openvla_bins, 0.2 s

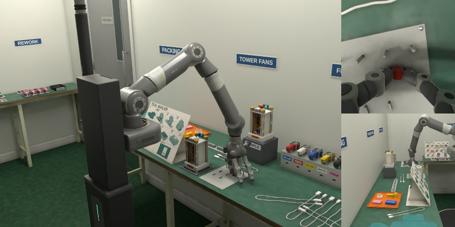R 334 305 1793, 4 95 30, 41 26 -87, 13, tips 0 -20 175, 30 112 167, 0 16 178, -30 105 172. Base. Camera 881, -4 -95 -31

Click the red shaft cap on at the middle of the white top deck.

128 128 128 128 128 128 1 128 128 128 128 124 130 128 128 128 128 128 128 128 128 128
